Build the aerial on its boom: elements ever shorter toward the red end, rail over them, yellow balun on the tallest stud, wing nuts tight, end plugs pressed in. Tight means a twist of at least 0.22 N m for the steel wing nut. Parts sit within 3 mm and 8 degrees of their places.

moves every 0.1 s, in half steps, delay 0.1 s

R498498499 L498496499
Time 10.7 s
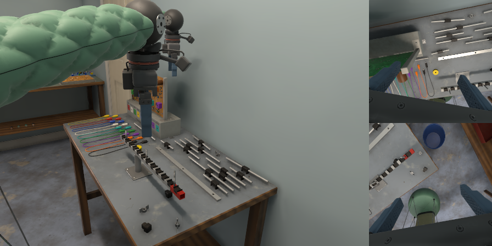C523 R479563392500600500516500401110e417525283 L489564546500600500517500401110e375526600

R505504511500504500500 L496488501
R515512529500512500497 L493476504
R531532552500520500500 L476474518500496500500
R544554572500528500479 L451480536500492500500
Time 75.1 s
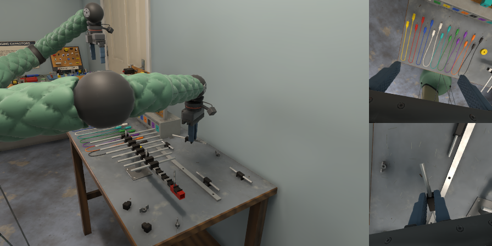C523 R511618489500600500460500408015e458541374 L396559582500600500561500420110e293559627

R449468391500440502500e489490396
R443474390499440502500
R439484391499440502500
R440494395499440502500
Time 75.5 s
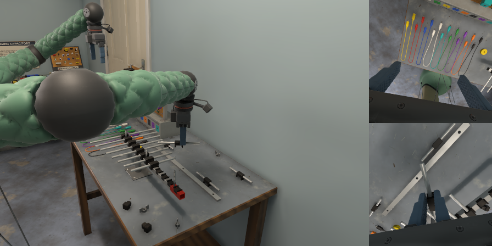C523 R500611465501600500504500400015e454536348 L396558582500600500561500420110e293560627

R444508403498444500500e478514411
R451518415498450500500e480516425
R465526441499462502500e489522453
R482528469500476502500e498522482
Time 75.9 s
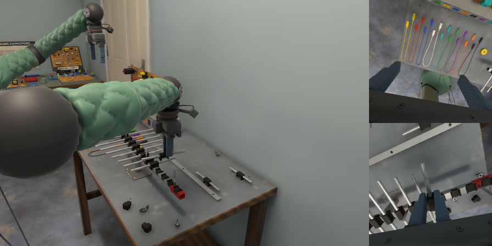C523 R488612445501600500545500410015e448538325 L396558582500600500561500420110e293560627

R493518489500488500500e505518503
R497506495e506512509
Re504504509
hold
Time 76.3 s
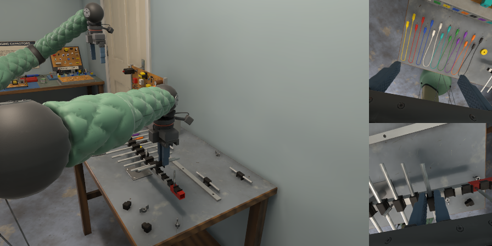C523 R486616441500600500555500416015e448541322 L397559582500600500561500420110e293559627

hold
R500508498
R500520500
R500522498
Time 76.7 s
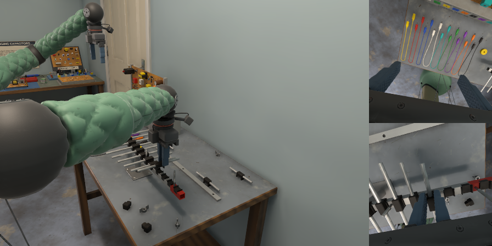C523 R486617441500600500554500416015e447541321 L396558582500600500561500420110e293560627

R500512498
R500504498
R500500498500500500510
R500498498500500500508
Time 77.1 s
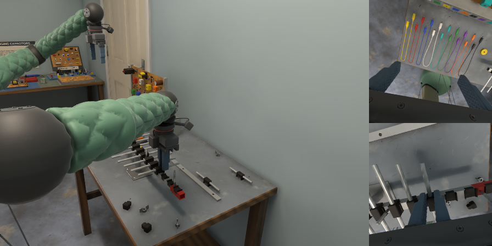C523 R486621441500600500554500416015e448543322 L396558582500600500561500420110e293560627

hold
hold
R498492499501502498500
R500468498501516498500
